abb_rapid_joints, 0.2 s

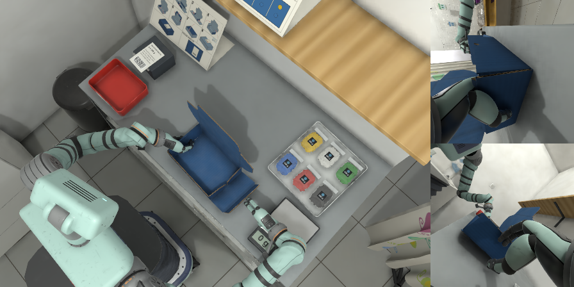R joints 28 35 9 86 143 -110 -35, 480 -240 71, 7 63 -77, 8 77 63, 38, tips 12 14 104, 17 65 105, 4 65 105. L joints 24 30 -23 123 54 -73 -33, 493 105 30, 70 5 -71, -11 99 -3, 10, tips 11 -28 103, 16 -50 103, 4 -50 105. Torso joints 207. Base. Camera 256 -369 1511, 20 25 -95, 73 -68 -3
T_ROB_R: MoveAbsJ [28.3,34.8,9.3,86.4,143.1,-110.4,-34.6], vmax, fine, tool0;
T_ROB_R: g_MoveTo 38.2;
T_ROB_R: Set_thumb [12.3,14.0,104.3];
T_ROB_R: Set_index [17.5,64.7,105.4];
T_ROB_R: Set_middle [3.7,64.9,105.4];
T_ROB_L: MoveAbsJ [23.9,29.9,-22.5,122.9,54.0,-72.9,-32.9], vmax, fine, tool0;
T_ROB_L: g_MoveTo 9.7;
T_ROB_L: Set_thumb [10.5,-28.1,102.5];
T_ROB_L: Set_index [16.0,-50.3,103.4];
T_ROB_L: Set_middle [4.4,-50.5,104.6];
Set_torso [207.4];
Set_base [0.0,0.0,0.0];

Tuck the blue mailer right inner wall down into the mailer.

T_ROB_R: MoveAbsJ [28.1,31.3,8.1,87.4,138.5,-108.7,-35.3], vmax, fine, tool0;
T_ROB_R: g_MoveTo 39.8;
T_ROB_R: Set_thumb [12.4,12.9,104.3];
T_ROB_R: Set_index [17.5,65.4,105.3];
T_ROB_R: Set_middle [3.7,65.6,105.4];
T_ROB_L: MoveAbsJ [23.7,29.7,-22.5,122.3,53.8,-72.2,-33.4], vmax, fine, tool0;
T_ROB_L: g_MoveTo 0.2;
T_ROB_L: Set_thumb [19.3,-50.9,92.6];
T_ROB_L: Set_index [16.4,-36.6,97.7];
T_ROB_L: Set_middle [4.4,-36.5,96.6];
